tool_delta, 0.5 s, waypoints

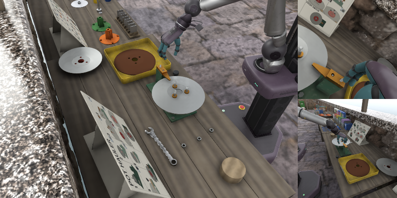R 109 716 963, 2 100 -2, -90 1 -44, 46, tips 15 16 124, 24 77 125, 6 78 125, -10 40 66, -21 39 60. Base. Camera 1674, 1 73 68, 100 -1 0

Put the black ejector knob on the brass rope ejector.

R473435579499497502500t500500500m500500500r500500500l500500500
